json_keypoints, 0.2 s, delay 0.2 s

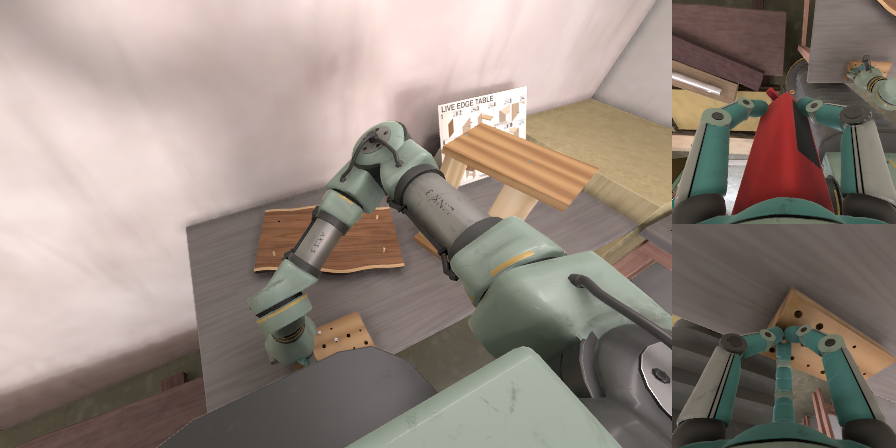R 309 -36 911, 0 -1 -100, 0 -100 1, 3, tips 0 -10 146, 8 5 146, -9 5 146. L 377 289 1362, 2 1 -100, 51 -86 0, 39, tips 0 24 145, 19 -17 146, -31 -9 146. Base. Head -24 47. Camera 99 -30 1530, 62 -28 -73, -41 -91 0
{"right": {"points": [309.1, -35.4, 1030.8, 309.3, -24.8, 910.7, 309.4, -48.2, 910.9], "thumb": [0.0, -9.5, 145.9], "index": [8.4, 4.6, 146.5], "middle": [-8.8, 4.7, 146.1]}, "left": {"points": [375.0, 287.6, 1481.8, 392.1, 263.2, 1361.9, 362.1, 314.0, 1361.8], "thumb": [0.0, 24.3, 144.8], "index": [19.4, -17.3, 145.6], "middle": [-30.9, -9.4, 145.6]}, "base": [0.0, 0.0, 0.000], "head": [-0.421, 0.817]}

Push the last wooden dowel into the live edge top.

{"right": {"points": [309.5, -35.6, 1045.2, 309.8, -26.7, 925.1, 309.8, -46.7, 925.3], "thumb": [0.0, -4.2, 143.1], "index": [0.0, 0.1, 141.5], "middle": [-0.9, 0.2, 141.4]}, "left": {"points": [375.0, 287.5, 1482.8, 388.2, 269.7, 1362.8, 365.8, 307.5, 1362.8], "thumb": [-1.0, -7.7, 124.8], "index": [-18.5, 5.8, 114.6], "middle": [16.1, 12.5, 112.6]}, "base": [0.0, 0.1, 0.000], "head": [-0.418, 0.818]}
